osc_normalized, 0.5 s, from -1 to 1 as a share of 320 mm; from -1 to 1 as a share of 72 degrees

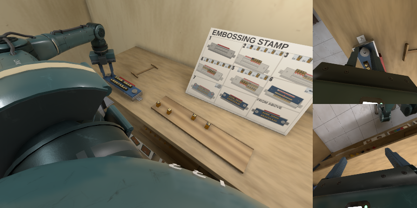R 260 -404 257, 0 0 -100, 0 100 0, 110. L 273 683 46, -1 0 -100, 90 -43 -1, 34. Base. Head 49 47. Camera 81 61 443, 45 52 -73, 76 -65 0

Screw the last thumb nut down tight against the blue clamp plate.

[0.000, 0.000, 0.000, 0.000, 0.000, 0.000, -1.00, 0.000, 0.000, 0.000, 0.004, 0.002, 0.764, 0.38, 0.000, 0.000, 0.000, 0.000, 0.000]
